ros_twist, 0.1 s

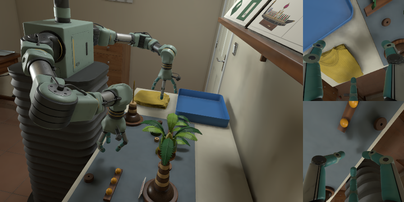R 332 -235 91, -14 0 -99, -99 0 14, 50, tips 0 -33 146, 28 17 146, -29 16 147. L 480 292 141, 0 0 -100, 0 -100 0, 142, tips 0 82 147, 71 -41 147, -71 -41 147. Base. Camera 571 -909 648, -12 89 -43, 98 18 10

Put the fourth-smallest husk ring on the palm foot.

right_twist: {linear: {x: -0.046, y: -0.237, z: -0.046}, angular: {x: -0.04, y: -0.32, z: 0.00}}
right_gripper: {position: 0.050}
right_thumb: {thumb_x: 0.000, thumb_y: 0.000, thumb_z: 0.000}
right_index: {index_x: 0.000, index_y: 0.000, index_z: 0.000}
right_middle: {middle_x: 0.000, middle_y: 0.000, middle_z: 0.000}
left_twist: {linear: {x: 0.000, y: -0.003, z: 0.001}, angular: {x: 0.00, y: 0.00, z: 0.00}}
left_gripper: {position: 0.142}
left_thumb: {thumb_x: 0.000, thumb_y: 0.000, thumb_z: 0.000}
left_index: {index_x: 0.000, index_y: 0.000, index_z: 0.000}
left_middle: {middle_x: 0.000, middle_y: 0.000, middle_z: 0.000}
cmd_vel: {linear: {x: 0.000, y: 0.000}, angular: {z: 0.00}}
